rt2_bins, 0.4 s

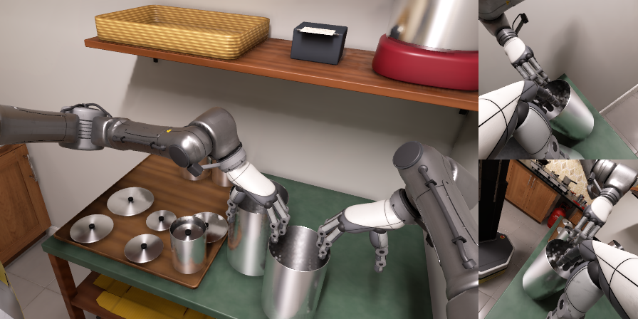R 655 -148 214, 0 0 -100, -43 90 0, 93, tips 10 -3 134, 25 106 136, 7 105 136, -12 106 132. L 563 42 215, 0 0 -100, -44 90 0, 93, tips 10 4 134, 25 -106 135, 6 -106 135, -11 -106 131. Base. Camera 153 -344 733, 58 62 -52, 75 -66 5

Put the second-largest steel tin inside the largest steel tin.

0 129 129 116 128 128 128 28 128 128 128 128 128 128 128 128 128 128 128 128 128 128 113 128 128 128 26 128 128 128 128 128 128 128 128 128 128 128 128 128 128 128
